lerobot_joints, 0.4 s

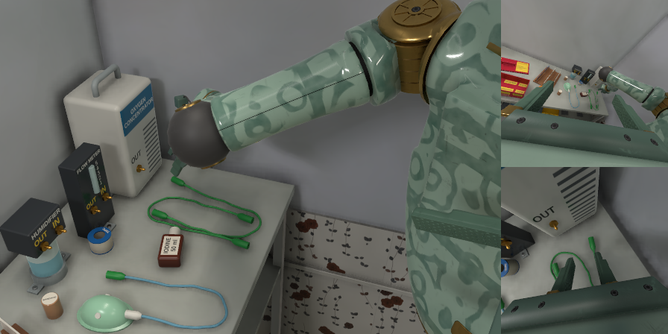R joints 72 21 125 97 129 64 89, 182 -697 891, 15 -48 -86, -95 -31 1, 37. L joints 68 50 -57 143 79 -46 -124, 339 4 1274, 28 -92 -27, -87 -36 35, 110. Torso joints 426. Base. Camera 578 151 1580, -45 -66 -60, -82 57 -1
{"right_j1.pos": 72.5, "right_j2.pos": 21.4, "right_j3.pos": 124.6, "right_j4.pos": 97.5, "right_j5.pos": 128.5, "right_j6.pos": 63.8, "right_j7.pos": 89.2, "right_grip.pos": 34, "left_j1.pos": 68.3, "left_j2.pos": 49.8, "left_j3.pos": -56.6, "left_j4.pos": 143.3, "left_j5.pos": 79.0, "left_j6.pos": -46.0, "left_j7.pos": -123.7, "left_grip.pos": 100, "t1.pos": 426.4, "forward.pos": 0.0, "left.pos": 0.0, "turn_left.pos": 0.0}

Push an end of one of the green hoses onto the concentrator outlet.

{"right_j1.pos": 65.1, "right_j2.pos": 27.9, "right_j3.pos": 127.9, "right_j4.pos": 82.8, "right_j5.pos": 130.9, "right_j6.pos": 57.9, "right_j7.pos": 93.7, "right_grip.pos": 32, "left_j1.pos": 68.2, "left_j2.pos": 49.9, "left_j3.pos": -56.6, "left_j4.pos": 143.3, "left_j5.pos": 79.1, "left_j6.pos": -45.8, "left_j7.pos": -123.9, "left_grip.pos": 100, "t1.pos": 426.4, "forward.pos": -0.1, "left.pos": 0.1, "turn_left.pos": 0.0}
